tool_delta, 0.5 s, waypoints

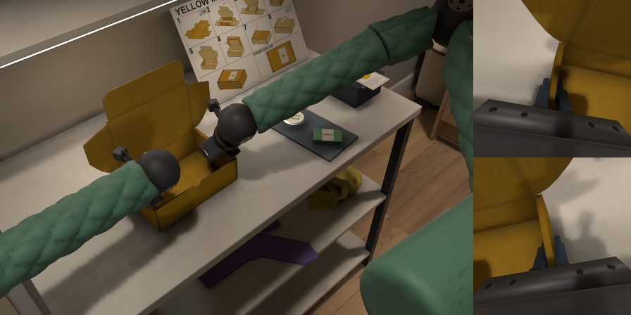R -88 816 861, -34 84 42, 74 -4 67, 11. L -259 803 707, -42 82 40, 74 5 67, 13. Camera 841, -2 69 72, 100 3 0

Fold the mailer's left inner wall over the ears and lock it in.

R495501514496505500497 L489501518501500500498
